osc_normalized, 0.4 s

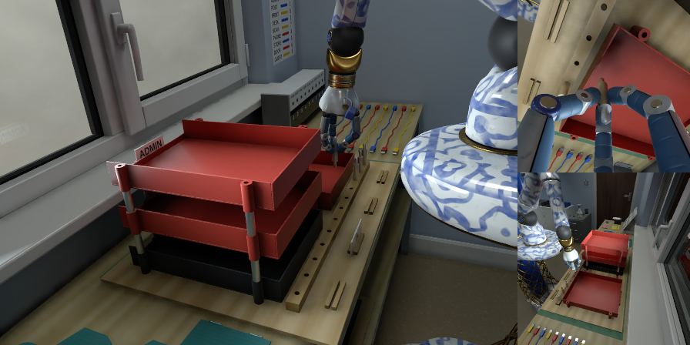R 398 -106 144, 9 0 -100, 100 0 9, 8, tips 0 -12 146, 11 6 146, -10 6 146. Base. Camera 152 784 519, 41 -81 -42, -90 -42 -8

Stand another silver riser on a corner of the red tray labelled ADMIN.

[0.458, 0.235, 0.305, 0.001, 0.006, 0.001, 1.00, 0.000, 0.000, 0.000, 0.000, 0.000, 0.000, 0.000, 0.000, 0.000, 0.000, 0.000, 0.000]
